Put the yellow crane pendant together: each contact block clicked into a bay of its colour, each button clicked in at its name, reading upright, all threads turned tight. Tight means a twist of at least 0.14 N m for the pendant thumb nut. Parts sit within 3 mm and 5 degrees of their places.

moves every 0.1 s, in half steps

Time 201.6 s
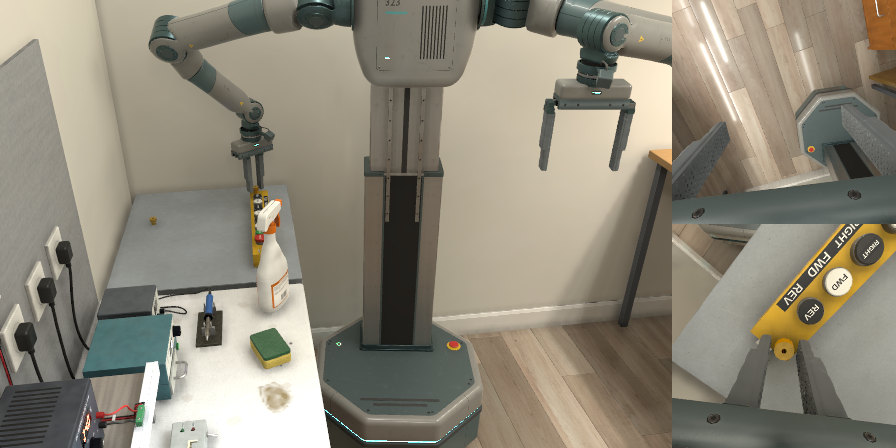C528 R433723722500600500431500428030e390593685 L620628542500600500400500504128e692580584

R501500502500366500500
R501500502500364500500
R501500502500364500500
R501498502500364500500
R502498499500366500500
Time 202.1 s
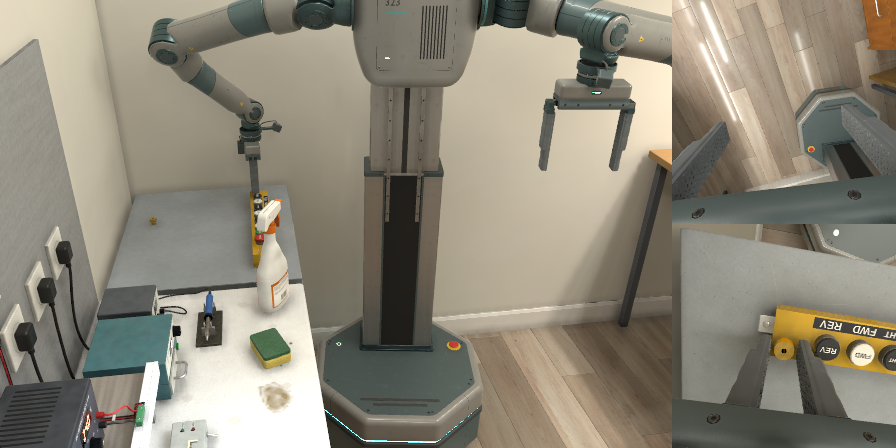C528 R433723722500600500525500403030e390595683 L620628542500600500400500504128e692580584

R502498501500366500500e499512484
R502500501500366500500
R501500502500366500500
R501500502500366500500
R501500502500366500500
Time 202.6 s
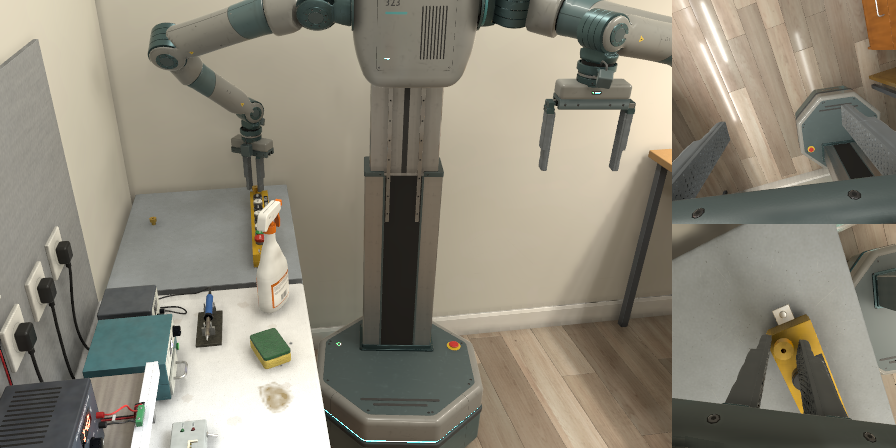C528 R433723722500600500595500469030e390597680 L620628542500600500400500504128e692580584

R501500502500366500500
R501500502500366500500
R501500502500364500500
R501498502500364500500
R501498502500364500500
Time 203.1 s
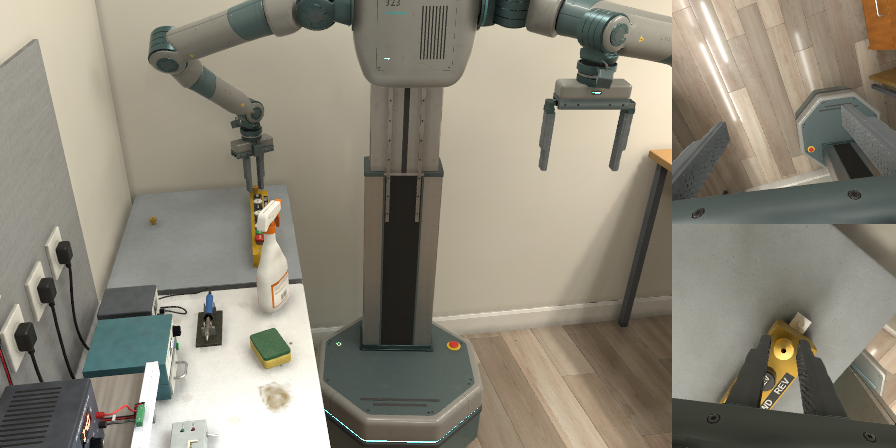C528 R433723722500600500577500564030e390598678 L620628542500600500400500504128e692580584

R501498502500366500500e499508484
R502500499500366500500
R502500499500374500500
R501500502500410500500
R501500502500452500494
